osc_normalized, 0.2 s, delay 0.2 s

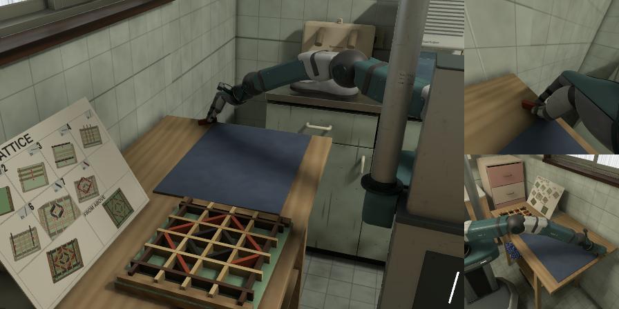R 390 776 27, -23 50 -84, 86 51 7, 0, tips 15 34 125, 17 54 126, 6 43 74. Base. Camera -1014 160 662, 83 32 -45, 36 -93 1

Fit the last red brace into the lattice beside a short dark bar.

[0.000, 0.002, 0.017, 0.000, 0.000, 0.000, 1.00, 0.000, 0.009, -0.003, 0.001, -0.006, -0.002, 0.000, 0.000, -0.011, 0.000, 0.000, 0.000]
